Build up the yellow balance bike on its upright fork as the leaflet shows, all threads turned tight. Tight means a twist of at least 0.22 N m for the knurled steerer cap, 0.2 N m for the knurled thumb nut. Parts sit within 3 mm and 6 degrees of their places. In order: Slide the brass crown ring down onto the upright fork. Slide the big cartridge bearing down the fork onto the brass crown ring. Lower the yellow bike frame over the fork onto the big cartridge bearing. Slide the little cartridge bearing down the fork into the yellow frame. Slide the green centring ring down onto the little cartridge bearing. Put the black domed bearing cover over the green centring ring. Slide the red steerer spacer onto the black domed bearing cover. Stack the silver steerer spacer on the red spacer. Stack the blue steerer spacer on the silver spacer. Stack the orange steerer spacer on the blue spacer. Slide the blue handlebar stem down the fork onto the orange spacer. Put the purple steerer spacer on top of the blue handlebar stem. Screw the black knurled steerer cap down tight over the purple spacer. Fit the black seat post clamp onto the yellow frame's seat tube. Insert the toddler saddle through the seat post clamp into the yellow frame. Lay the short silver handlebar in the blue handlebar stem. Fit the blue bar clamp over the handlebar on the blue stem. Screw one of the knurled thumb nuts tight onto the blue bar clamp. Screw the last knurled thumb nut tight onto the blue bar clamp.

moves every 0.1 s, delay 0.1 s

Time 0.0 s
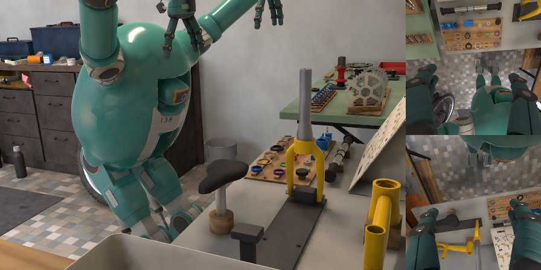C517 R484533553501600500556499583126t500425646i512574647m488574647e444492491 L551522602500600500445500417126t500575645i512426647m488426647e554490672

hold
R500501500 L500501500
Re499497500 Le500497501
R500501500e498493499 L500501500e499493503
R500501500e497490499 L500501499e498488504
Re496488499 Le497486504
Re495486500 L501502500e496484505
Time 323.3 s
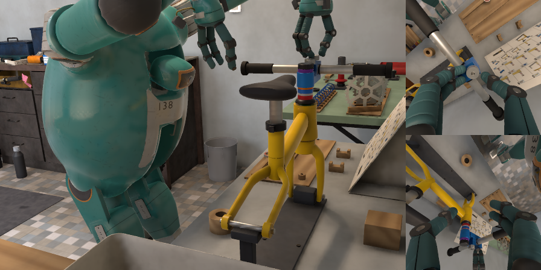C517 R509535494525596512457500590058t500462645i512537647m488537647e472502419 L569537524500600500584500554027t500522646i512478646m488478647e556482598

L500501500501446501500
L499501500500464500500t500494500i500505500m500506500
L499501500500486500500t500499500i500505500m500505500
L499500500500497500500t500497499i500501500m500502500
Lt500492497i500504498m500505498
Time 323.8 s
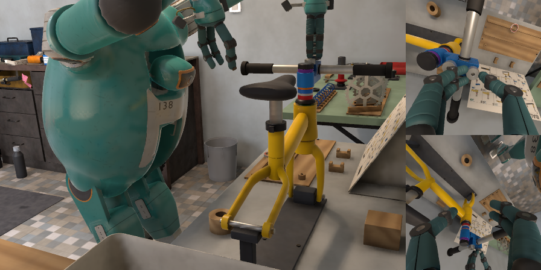C517 R509535494525596512457500590058t500462645i512537647m488537647e472502419 L569537525500600500526500597018t500518646i512483647m488484647e555480598

L500501500500501500500t500486494i500508497m500508496
L500501500500511500500t500484493i500510496m500510495e499498500
L500500499500524500500
L500500499499537500500i500510496
L500500499499548500500t500486495i500510497m500508497
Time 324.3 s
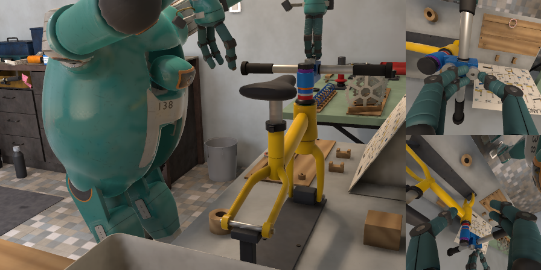C517 R509535494525596512457500590058t500462645i512537647m488537647e472502419 L569537524500600500541500591014t500516645i512484646m488486646e555480598

L500500499500554500500t500487495i500509497m500507498
L500501499500555500500t500492497i500506498m500504499
L500501498500556500500t500494499i500504499m500502500e503507499
L500501499499555500500
L500501499499555500500
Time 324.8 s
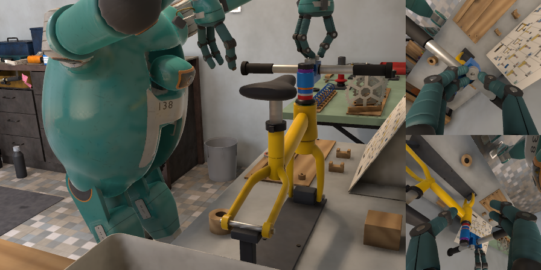C517 R509535494525596512457500590058t500462645i512537647m488537647e472502419 L569537524499600500599500516015t500517645i512483646m488486646e557484597

L500501499500555499500
L500501499500555499500e502504498
L500501499500555500500
L500501499500556500500
L500501499499556500500t500495498i500506498
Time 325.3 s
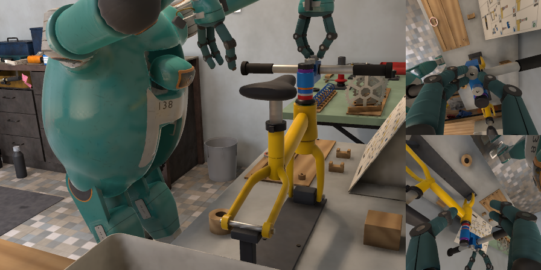C517 R509535494525596512457500590058t500462645i512537647m488537647e472502419 L569537524500600500564501423015t500516646i512483647m488485647e558487597

L500501500499555500500
L500501500499555499500e502505499
L500501499500555499500
L501501499500555499500
L501501499499555500500
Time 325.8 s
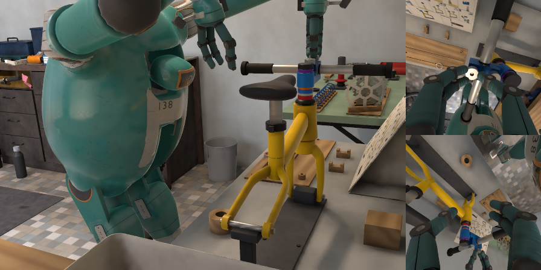C517 R509535494525596512457500590058t500462645i512537647m488537647e472502419 L568537524500600500475500403015t500516646i512482647m488485647e560491596

L501501500499556500500e501504501
L501501499499555500500
L501501499499555500500
L501501499499556500500
L501501499499556499500
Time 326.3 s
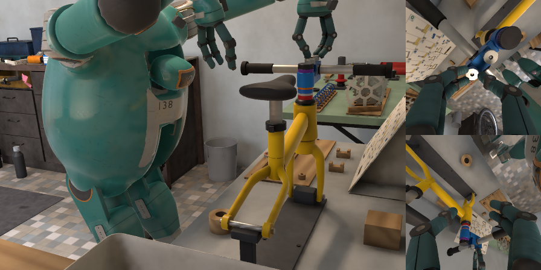C517 R509535494525596512457500590058t500462645i512537647m488537647e472502419 L568538524499600500404499472015t500516646i512483646m488485647e561495597

L501501499500556499500e501504499
L501501499500556500500i500504499
L501501499500556500500t500498499i500501500m500501500
L501501499499553500500t500501500i500499500m500499500
L500501499499536500500t500502500i500498500m500498500
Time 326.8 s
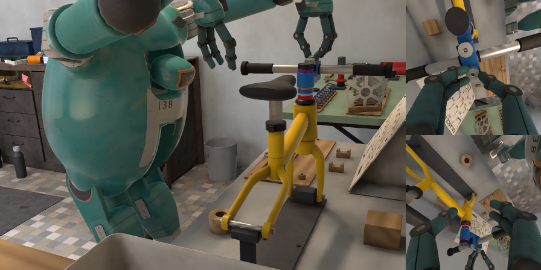C517 R509535494525596512457500590058t500462645i512537647m488537647e471502419 L569538525500600500436499577015t500517646i512484646m488486646e561498596

L500501499500515500500t500502500i500496500m500496500
Lt500503500i500495500m500495500
Lt500504499m500493500
L500500500500499500500t500504499i500498500m500495500
L500500500500490500500t500502499m500497500
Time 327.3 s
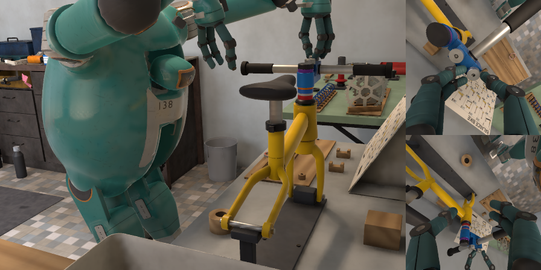C517 R509535493525596512457500590058t500462645i512537647m488537647e471502419 L569538524499600500464500593024t500522646i512479646m488481646e562499596

L500500500500478500500t500499500e499494501
L499499500500464500500t500499500
L499499500500452500500
L500498499500447500500
L500499499500445501500
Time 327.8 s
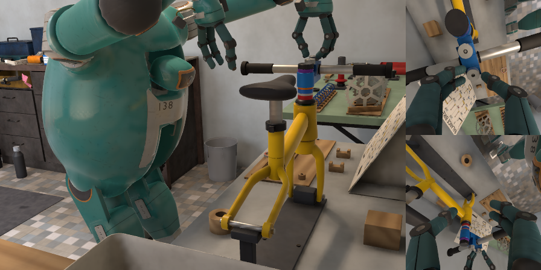C517 R509535493525596512457500590058t500462645i512537647m488537647e472502419 L568537524500600500423500563027t500523645i512479646m488478646e561497596

L500499499500444501500
L500500499501445500500e497491500
L500500499501445500500
L500499499500445500500
L501501499500445500500
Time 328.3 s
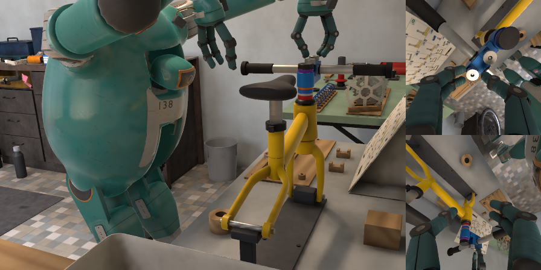C517 R509534494526596512457500590058t500462645i512537647m488537647e471501419 L569537524500600500406500465027t500523645i512479646m488478646e560493596

L501501499500445500500
L501500500500445500500e498493501
L500500500500445500500
L500500500500444501500
L501499500500444501500
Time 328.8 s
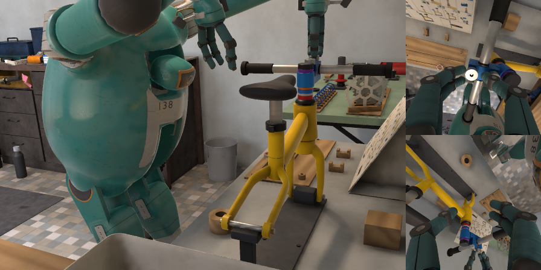C517 R509535494525596512457500590058t500462645i512537647m488537647e472502419 L569537523500600500482500402027t500523645i512479646m488478646e559491597

L502500501501445500500e497491500
L501500501501445500500
L500500500500445500500
L500500500500445500500
L500500501500445500500
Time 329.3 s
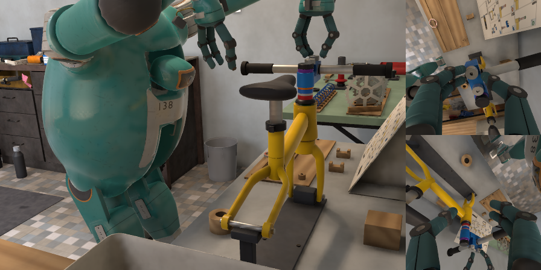C517 R509535493525596512457500590058t500462645i512537647m488537647e472502419 L569537524500600500576500436027t500523645i512479646m488478646e558487597

L500500501500445501500e496491501
L500500501501445501500
L500501501501445500500
L500502501500445500500
L500501501500444500500t500499500i500501500m500501500
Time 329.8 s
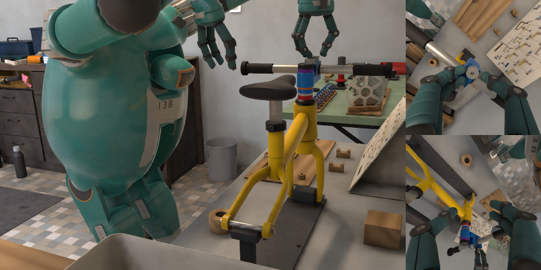C517 R509535494525596512457500590058t500462645i512537647m488537647e471502419 L569537524500600500594500533027t500523645i512479646m488478646e556483597

L499501500500444500500t500495500i500505500m500510500e496491500
L498501500500446500500
L499501500500461501500t500495500i500505500m500505500
L500501500500483501500t500501500i500505500m500504500
Lt500501500i500505500m500500499
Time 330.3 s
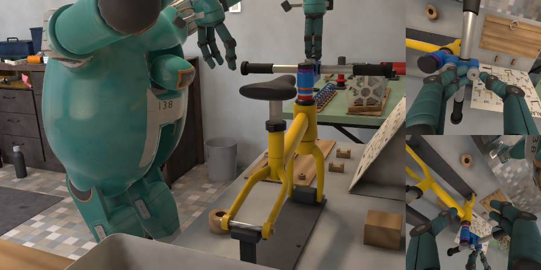C517 R509535494525596512457500590058t500462645i512537647m488537647e471502419 L569538524500600500532500595019t500520646i512483646m488485647e555480598

Lt500495498i500502499m500504498
Lt500488496i500504498m500507497
L500500501500510500500t500487496i500505498m500507498
L500500500500523500500t500489496i500506498m500507498
L500500499500537500500
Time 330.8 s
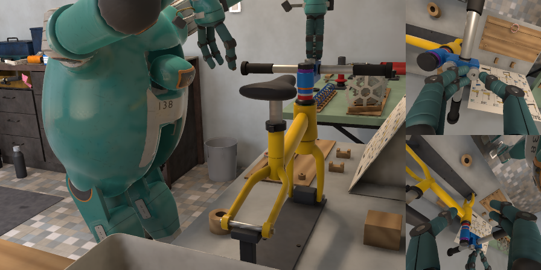C517 R509535494525596512457500590058t500462645i512537647m488537647e471502419 L569538524499600500530500595016t500518645i512484646m488486646e555480598

L501500499500548500500i500507497m500508497
L501500499499554500500i500508497e502504500
L501500499499555499500t500490496
L501500499499555499500t500489496i500509497m500509497
L501500499500555500500t500487495i500510496m500510496
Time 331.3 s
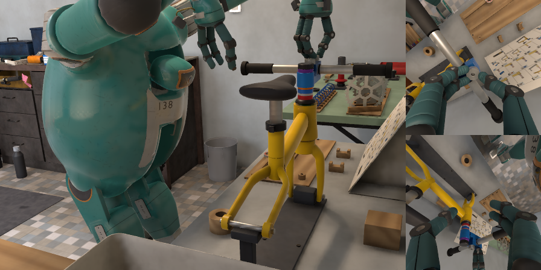C517 R509535494525596512457500590058t500462645i512537647m488537647e472502419 L569538524499600500592501538015t500517645i512484646m488486646e556483598

L501501498500555500500
L501501498499555499500i500511496m500511496
L500500499499555499500e502505500
L500500499500555500500
L500501498500555500500
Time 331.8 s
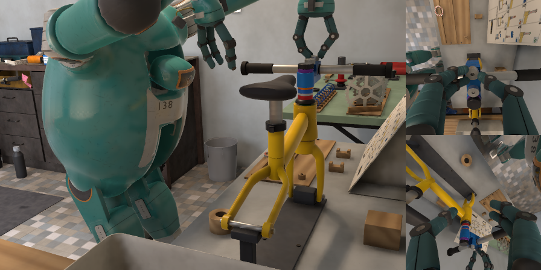C517 R509535494525596512457500590058t500462645i512537647m488537647e472502419 L569538524500600500580500439014t500516645i512484646m488486646e558487597

L500501498499556500500t500493498i500508497m500508498
L500501499499556500500t500498500i500505498m500505499e502506500
L500501499499556499500
L500501499499555499500
L500501499500555500500t500497499
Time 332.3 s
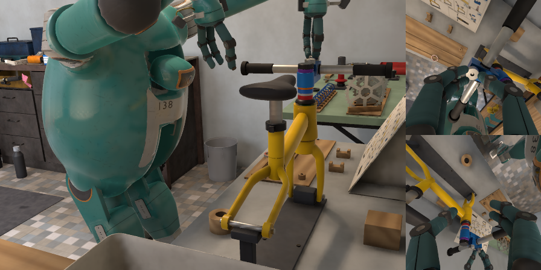C517 R509535494525596512457500590058t500462645i512537647m488537647e472502419 L569538524500600500487500401015t500517645i512483646m488485647e559491597

L500501499500555500500e502505498
L500501499499555500500
L500501499499555500500
L500501499500556500500
L500501499500555500500e501504499
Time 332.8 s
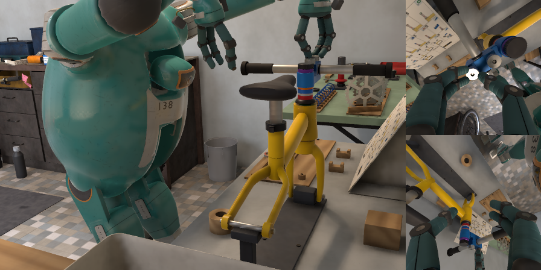C517 R509535494525596512457500590058t500462645i512537647m488537647e472502419 L568538524499600500408499461015t500517645i512484646m488486647e560494597

L500502499499556500500
L500502499499555500500
L500501499499556500500i500503499m500504498
L500501499500556500500t500498499i500501500m500502499
L500502499500555500500t500501500i500499500m500499500e501503499
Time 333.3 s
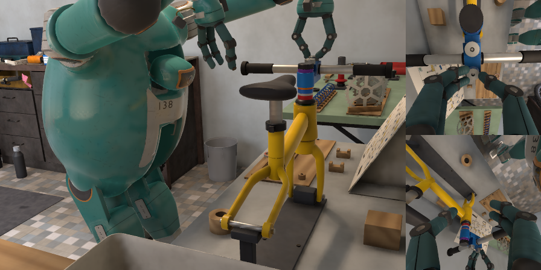C517 R509535494525596512457500590058t500462645i512537647m488537647e472502419 L569538524500600500420500560015t500518646i512485646m488486647e561498596

L500501499500538500500t500502500i500498500m500498500
L500501500500516500500t500503500i500496500m500496500
L500501500500504500500t500504500i500495500m500495500
Li500497500
Lm500495500
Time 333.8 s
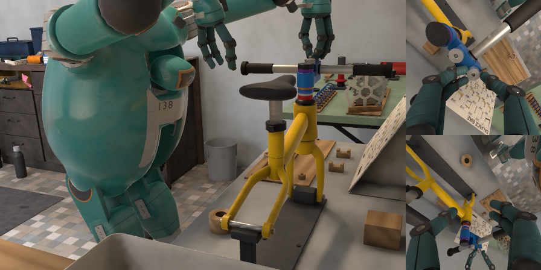C517 R509535493525596512457500590058t500462645i512537647m488537647e472502419 L569538524500600500464500593022t500521646i512482646m488483647e562499596

L499500500500490500500i500499501
L499500500500477500500m500498500
L500499499500464500500t500499500i500499501
L500499499500453500500i500499500
L499499499500447500500
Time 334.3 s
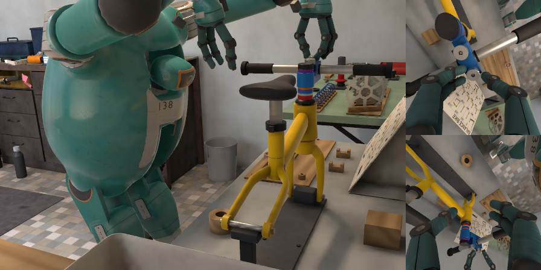C517 R509535494525596512457500590058t500462645i512537647m488537647e472502419 L569538524500600500436500577027t500523646i512479647m488479647e561498596

L499499500500445500500
L500499500500445501500e498492501
L501499499500444501500
L500500498500445500500
L500500499501445500500
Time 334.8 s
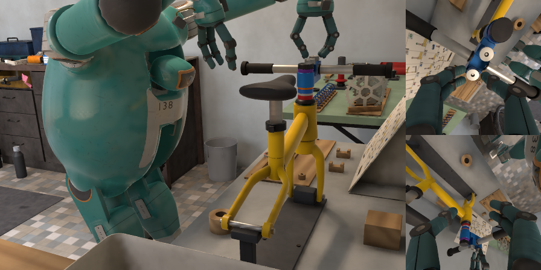C517 R509535494525596512457500590058t500462645i512537647m488537647e472502419 L569537524499600500401499486026t500522646i512479646m488479647e561495596

L500500499501445500500
L501500499500445500500e497492501
L501500499500444500500
L501500500500445500500
L501502500500445501500
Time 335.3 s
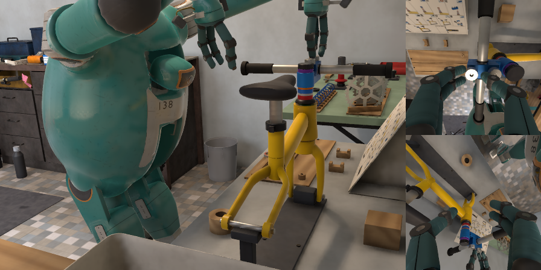C517 R509534494525596512457500590058t500462645i512537647m488537647e471501419 L569537523500600500462500407026t500522646i512479646m488479647e559491596

L501500500500445500500
L501499501501445500500e497491500
L500500501501445500500
L500500501500445500500
L501500501500444500500
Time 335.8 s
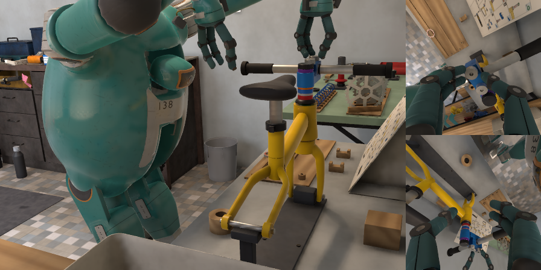C517 R509535494525596512457500590058t500462645i512537647m488537647e472502419 L569537523500600500561500421026t500522646i512479646m488479647e558488597

L501500501500445500500e496490501
L500500501500445501500
L499500500500445501500
L500501501501444500500
L500501501501445500500
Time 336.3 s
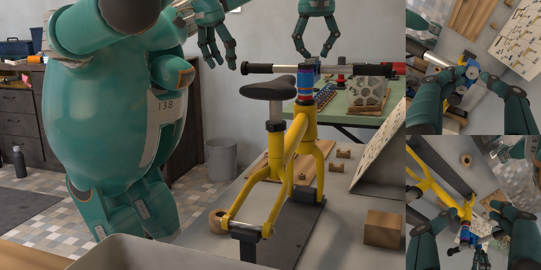C517 R509535494525596512457500590058t500462645i512537647m488537647e472502419 L569537524499600500600501503026t500522646i512479646m488479647e557484598

L499501500500445500500t500498500i500501500m500502500
L499501500500445500500t500495500i500505500m500505500e496491500
L499501501500445501500t500495500
L499501501500461501500t500495500i500505500m500505500
L499500500500484500500t500500499i500505500m500505500
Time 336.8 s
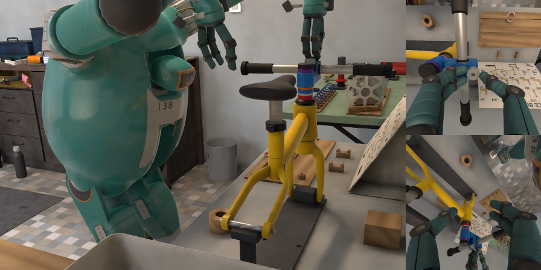C517 R509535493525596512457500590058t500462645i512537647m488537647e472502419 L569538524500600500538500592020t500519646i512482646m488482647e555480598

Lt500498499i500501500m500502500
Lt500492497i500504498m500504498
Lt500486495i500507497m500507497
L501500500500509500500t500483493i500509496m500509496
L501500499500522500500t500485494
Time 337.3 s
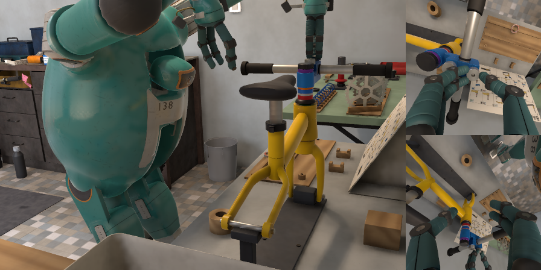C517 R509535494525596512457500590058t500462645i512537647m488537647e472502419 L569538524500600500525500597016t500518645i512484646m488485646e555479598

L501500499500537500500i500510497
L501500499500548500500m500509497
L501500498499553500500e502505500
L501500498499555500500
L500500498499556499500
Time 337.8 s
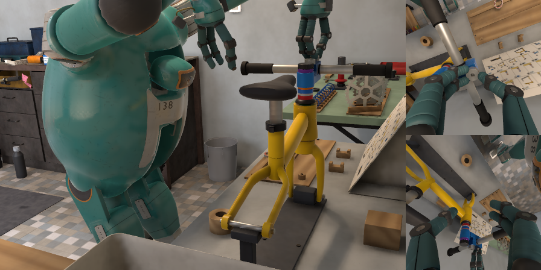C517 R509535494525596512457500590058t500462645i512537647m488537647e472502419 L569538524499600500582501557015t500517645i512484646m488485646e556482598

L500501498500555499500
L500501498500556500500
L500501498500556500500
L500501498499556500500e502504499
L500501498499555500500t500488495i500512495
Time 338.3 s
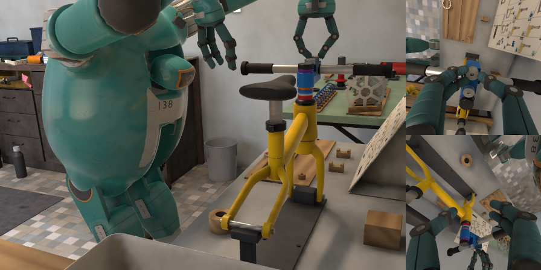C517 R509535494525596512457500590058t500462645i512537647m488537647e471502419 L569538524500600500590501457014t500516645i512484647m488485646e558487597

L500501499500555499500
L500501499500555499500
L500501499499556500500
L500501499499556500500
L500501499500556500500e501504499
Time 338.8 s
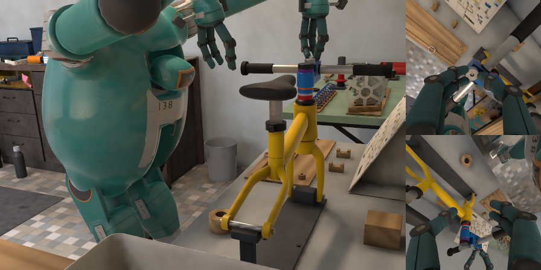C517 R509535494525596512457500590058t500462645i512537647m488537647e472502419 L569538524499600500509500400014t500516645i512484646m488485646e559490597

L500501499500555499500
L500501499499555500500
L500502499499556500500t500492497i500508497m500508497
L500502499500555500500t500497499i500504499m500505498
L500502499500556499500t500498500i500503499m500504499e502505499
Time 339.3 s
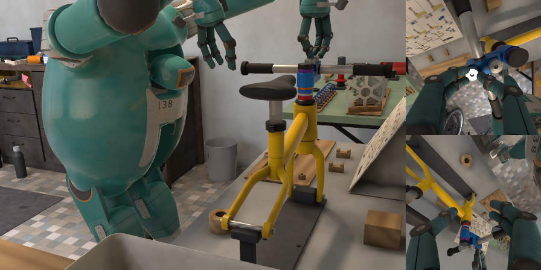C517 R509535494525596512457500590058t500462645i512537647m488537647e471502419 L568538524499600500418499442013t500515644i512485646m488485646e560494597

L500502499499556500500
L500501500499555500500
L501502500500555500500
L501502499500556499500i500503499m500503499e501504498
L501502499500556500500t500498500i500501500m500501500
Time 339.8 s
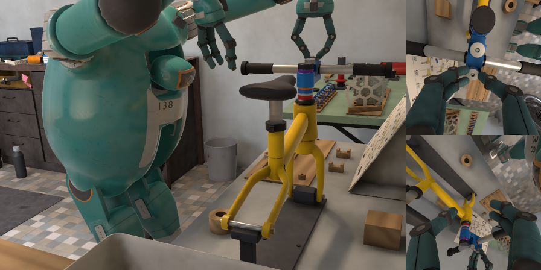C517 R509535494525596512457500590058t500462645i512537647m488537647e472502419 L569538524499600500409500542015t500517645i512485646m488485646e561497597

L501502500500554500500t500500499i500499500m500499500
L501502500500538500500t500501499i500497500m500498500
L500502499500517500500t500503500i500496500m500496500
Lt500504500i500495500m500495500
L500501500i500497500
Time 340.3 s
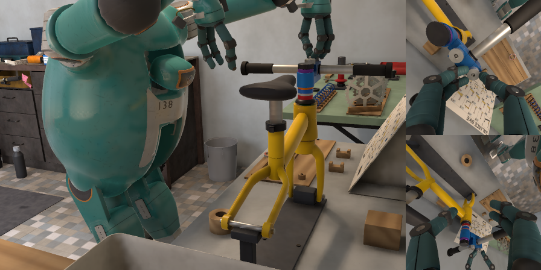C517 R509535493525596512457500590058t500462645i512537647m488537647e471502419 L569538524499600500463500593017t500519645i512484645m488485646e562499596

hold
Lm500498500
L500500500500496500500i500499501
L500500500500484500500
L500499500500471500500i500498501
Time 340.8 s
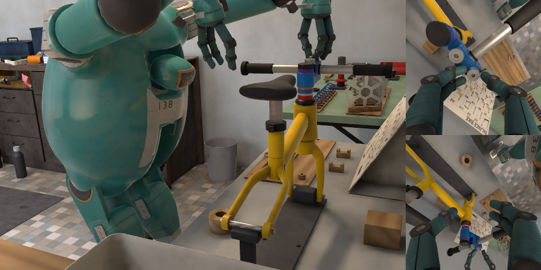C517 R509535494525596512457500590058t500462645i512537647m488537647e471502419 L569539524499600500459500591025t500522645i512480646m488479646e562499596

L499499500500458500500
L499499499500448500500e498491501
L500499499500446500500
L500499499500445500500
L500499499500444501500
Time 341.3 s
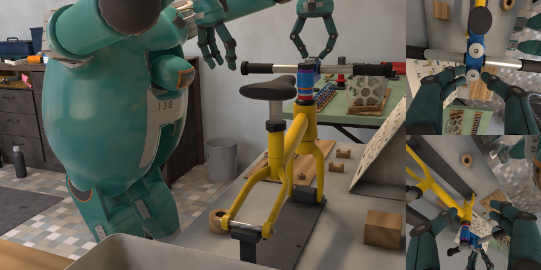C517 R509535494525596512457500590058t500462645i512537647m488537647e472502419 L569538524500600500404500527026t500522645i512479647m488479646e561496597

L500500499500445501500
L500500499501445500500e498492500
L500500499501445500500
L501500499500445500500
L501500500500445500500
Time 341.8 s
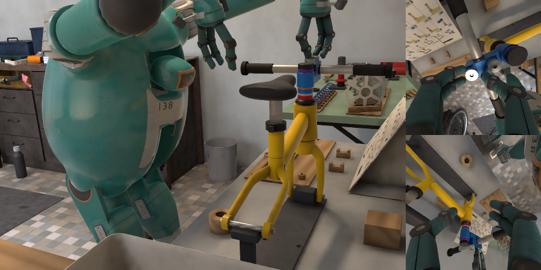C517 R509535493525596512457500590058t500462645i512537647m488537647e472502419 L569538523500600500428500430026t500522645i512479647m488479646e560493596

L501500500500445500500
L501500500500445501500e497492501
L501500500500444501500
L501500500501444500500
L500501500501445500500
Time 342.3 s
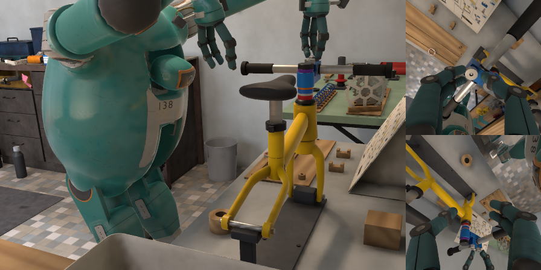C517 R509535494525596512457500590058t500462645i512537647m488537647e472502419 L569538523499600500524500403026t500522645i512479647m488479646e559489597

L500500500500445500500
L501500501500444500500e496490502
L501500501501445500500
L500499501501445500500
L499500501500445500500
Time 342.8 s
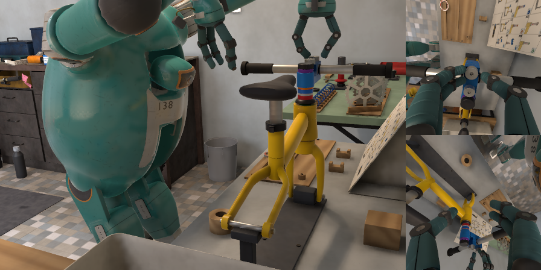C517 R509535494525596512457500590058t500462645i512537647m488537647e472502419 L570538524500600500596500472026t500522645i512479647m488479646e557485597

L500501501500445500500
L500501501500444500500
L500501501500444501500e496492502
L499501500500445501500t500496500i500505500m500504500
L499501500501445500500
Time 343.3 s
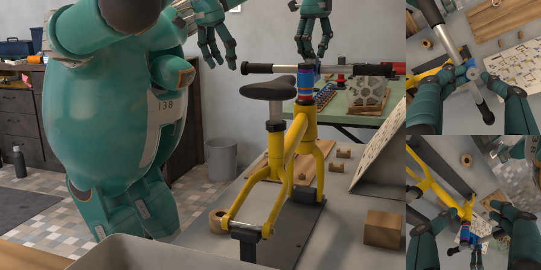C517 R509535494525596512457500590058t500462645i512537647m488537647e472502419 L569538524499600500572501569026t500522645i512479647m488479646e556482598

L499502500501452500500t500496500i500505500m500504500
L499501500500472500500t500501500i500505500m500504500
Li500505500m500504500
L500500500i500500499m500504500
Lt500495499i500502499m500501500
